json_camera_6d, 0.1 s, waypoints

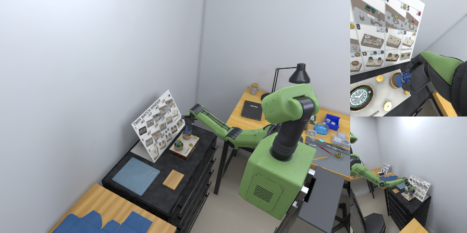R 89 70 1633, -2 82 58, -18 -57 80, 33, tips 15 23 124, 24 70 125, 6 71 125, -10 43 56. Base. Camera 2147, 2 -76 -66
{"arm": {"position": [0.089, 0.070, 1.633], "rotation": [-0.983, 0.093, -0.157, -0.182, -0.569, 0.802], "gripper": 0.033, "thumb": [0.015, 0.023, 0.124], "index": [0.024, 0.070, 0.125], "middle": [0.006, 0.071, 0.125], "ring": [-0.010, 0.043, 0.056]}, "base": [0.000, 0.000, 0.000]}

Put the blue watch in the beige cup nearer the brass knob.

{"arm": {"position": [0.083, 0.072, 1.637], "rotation": [-0.957, 0.177, -0.231, -0.290, -0.606, 0.740], "gripper": 0.018, "thumb": [0.016, 0.033, 0.122], "index": [0.023, 0.065, 0.124], "middle": [0.006, 0.065, 0.123], "ring": [-0.010, 0.042, 0.056]}, "base": [0.000, 0.000, 0.000]}
